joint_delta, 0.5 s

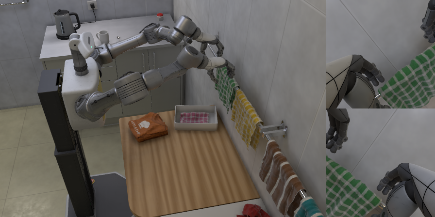R joints 136 71 -123 113 65 -42 79, 712 -215 556, 37 2 -93, 93 10 37, 52, tips 13 17 134, 25 85 135, 6 84 135, -11 86 132. L joints 99 32 -55 90 56 -94 66, 720 -32 560, 20 -1 -98, -97 10 -20, 51, tips 13 -17 134, 25 -84 135, 6 -85 135, -11 -85 132. Torso joints 764. Base. Camera 240 -1406 1400, 12 76 -63, 98 -18 -3

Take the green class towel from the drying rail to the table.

R495458502429541508461501t500500500i500500500m500500500r500500500 L540461489358518528431501t500500500i500500500m500500500r500500500 B500500500
